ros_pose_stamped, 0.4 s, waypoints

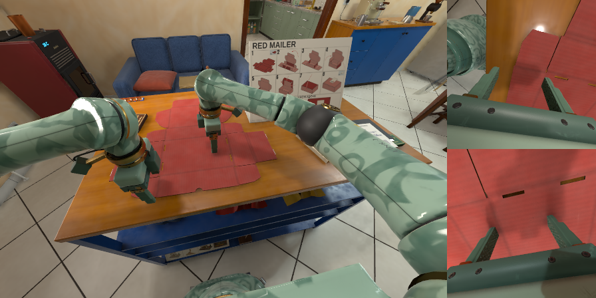R 580 -51 15, 0 1 -100, -100 2 0, 88. L 409 135 53, 0 0 -100, 100 -2 0, 77. Base. Head -11 49. Camera 180 -15 417, 65 -12 -75, -19 -98 0
right_pose: {position: {x: 0.5801, y: -0.0506, z: 0.0148}, orientation: {x: -0.699, y: 0.715, z: 0.003, w: 0.004}}
right_gripper: {position: 0.0880}
left_pose: {position: {x: 0.4091, y: 0.1352, z: 0.0528}, orientation: {x: 0.714, y: 0.700, z: -0.001, w: 0.002}}
left_gripper: {position: 0.0769}
base: {forward: 0.0000, left: 0.0000, turn_left: 0.000}
head: {pan: -0.191, tilt: 0.850}

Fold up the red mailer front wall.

right_pose: {position: {x: 0.5803, y: -0.0515, z: -0.0008}, orientation: {x: -0.701, y: 0.713, z: 0.002, w: 0.003}}
right_gripper: {position: 0.0898}
left_pose: {position: {x: 0.4391, y: 0.0671, z: 0.0460}, orientation: {x: 0.714, y: 0.700, z: 0.002, w: 0.011}}
left_gripper: {position: 0.1100}
base: {forward: 0.0000, left: 0.0002, turn_left: 0.000}
